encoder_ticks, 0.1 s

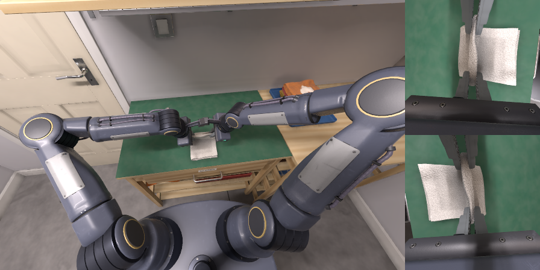R joints 11 24 26 121 -42 24 -48, 448 -103 883, 34 29 -89, 93 0 36, 7. L joints 23 60 73 115 -90 64 -4, 444 -9 883, 34 -30 -89, -94 0 -35, 12. Torso joints 447. Base. Head -7 54. Camera 45 -9 1451, 58 -7 -81, -12 -99 0
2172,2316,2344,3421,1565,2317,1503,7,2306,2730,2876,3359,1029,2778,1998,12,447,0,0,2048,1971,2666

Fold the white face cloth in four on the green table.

2163,2312,2331,3433,1550,2302,1517,5,2305,2728,2872,3370,1017,2776,2010,5,447,0,0,2048,1971,2666
